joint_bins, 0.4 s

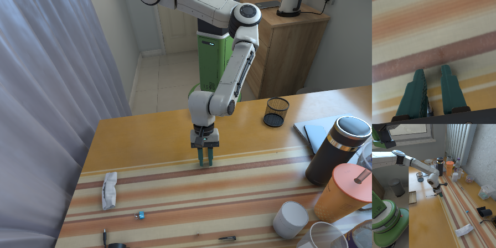R joints -109 74 113 91 -61 -51 146, 601 429 19, 26 22 -94, 64 -77 0, 22. Torso joints 437. Camera 917 686 620, -49 -52 -70, -65 75 -10

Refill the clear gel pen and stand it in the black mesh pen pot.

124 133 129 135 122 122 128 61 128
